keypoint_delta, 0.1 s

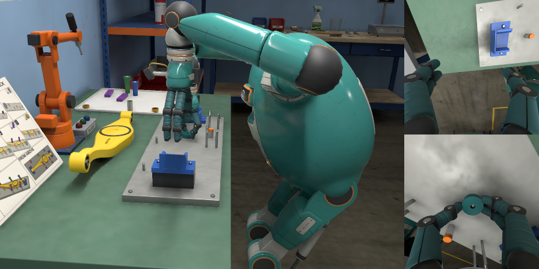R -37 493 1366, 0 100 2, -66 -1 75, 32, tips 0 -24 145, 12 24 146, -12 25 146. L -41 302 890, 1 100 0, 23 -1 97, 114, tips 0 66 146, 12 -65 147, -12 -65 147. Base. Camera 1330, 1 34 94, 100 -3 0

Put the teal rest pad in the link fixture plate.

R497493502504500495497500502t500497500i500503500m500503500 L451513532524500474476500526t500492500i500511500m500511500 B500500500
